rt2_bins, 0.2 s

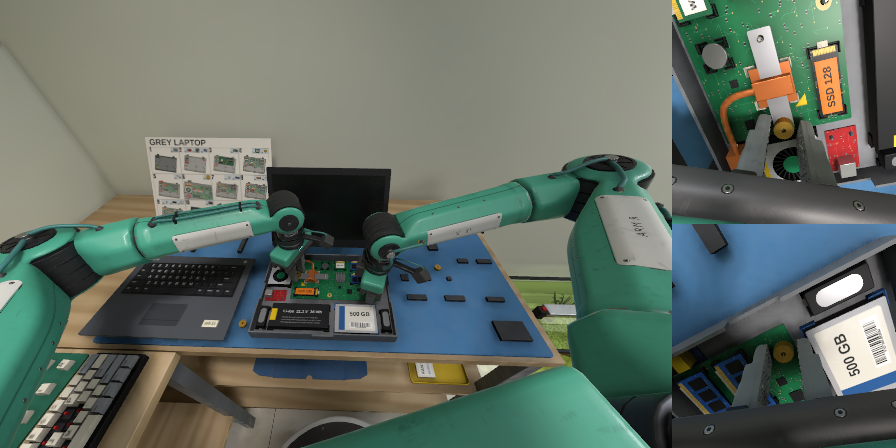R 419 -178 831, 1 0 -100, -85 53 -1, 25. L 521 -1 841, -1 -1 -100, -78 62 0, 25. Base. Camera 137 -20 1343, 73 -17 -66, -23 -97 0

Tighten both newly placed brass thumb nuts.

0 128 128 128 126 129 220 198 128 128 128 130 127 218 198 128 128 128
